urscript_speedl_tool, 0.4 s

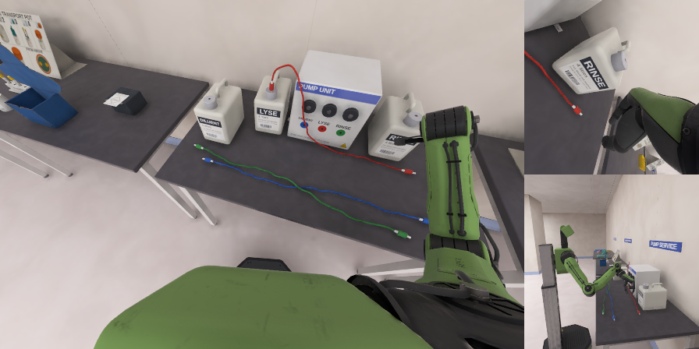R 540 432 331, 51 80 -31, 50 2 87, 14, tips 15 27 124, 15 67 125, 6 44 74, -10 40 66. Base. Head 4 58. Camera 603, 0 85 53, 100 0 0

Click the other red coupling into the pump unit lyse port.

speedl(in_tool([0.055, 0.002, 0.073, 0.00, 0.00, 0.00]), a=5)
rq_move(219)
set_thumb([0.000, 0.000, 0.000])
set_index([0.000, 0.000, 0.000])
set_middle([0.000, 0.000, 0.000])
set_ring([0.000, 0.000, 0.000])
set_base([0.000, 0.000, 0.000])
set_head([0.00, 0.00])
